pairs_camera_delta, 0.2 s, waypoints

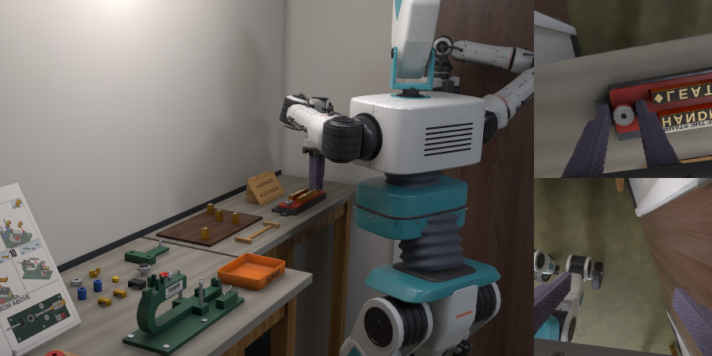R 519 -144 2252, -2 97 24, 82 -12 56, 128. L 158 28 2359, -3 97 24, -49 20 -85, 32. Base. Camera 632, 2 -97 -24

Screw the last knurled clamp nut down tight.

L: position x=+0 y=+0 z=+0 rotation rx=+0.7 ry=-28.0 rz=-7.3 | base forward=+0 left=+0 turn_left=+0.0
